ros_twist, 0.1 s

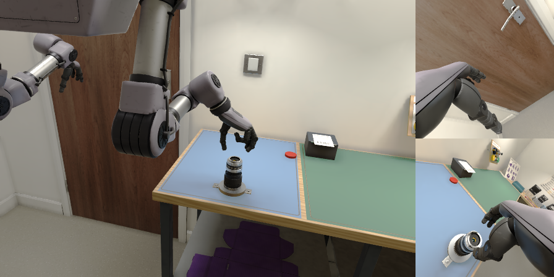R 250 -370 160, 0 -1 -100, 33 -95 1, 59, tips 14 10 124, 24 84 126, 5 84 126, -11 40 66, -27 38 60. L 419 354 252, 17 30 -94, -98 -2 -18, 96, tips 15 12 123, 26 -105 124, 5 -106 125, -16 -106 122, -40 -102 103. Base. Camera -575 -469 544, 89 21 -40, 25 -97 5

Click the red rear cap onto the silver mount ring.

right_twist: {linear: {x: 0.000, y: 0.000, z: 0.000}, angular: {x: 0.00, y: 0.00, z: 0.00}}
right_gripper: {position: 0.060}
right_thumb: {thumb_x: 0.000, thumb_y: 0.000, thumb_z: 0.000}
right_index: {index_x: 0.000, index_y: 0.000, index_z: 0.000}
right_middle: {middle_x: 0.000, middle_y: 0.000, middle_z: 0.000}
right_ring: {ring_x: 0.000, ring_y: 0.000, ring_z: 0.000}
right_little: {little_x: 0.000, little_y: 0.000, little_z: 0.000}
left_twist: {linear: {x: 0.000, y: 0.000, z: 0.000}, angular: {x: 0.00, y: 0.00, z: 0.00}}
left_gripper: {position: 0.096}
left_thumb: {thumb_x: 0.000, thumb_y: 0.000, thumb_z: 0.000}
left_index: {index_x: 0.000, index_y: 0.000, index_z: 0.000}
left_middle: {middle_x: 0.000, middle_y: 0.000, middle_z: 0.000}
left_ring: {ring_x: 0.000, ring_y: 0.000, ring_z: 0.000}
left_little: {little_x: 0.000, little_y: 0.000, little_z: 0.000}
cmd_vel: {linear: {x: 0.038, y: -0.136}, angular: {z: 0.00}}
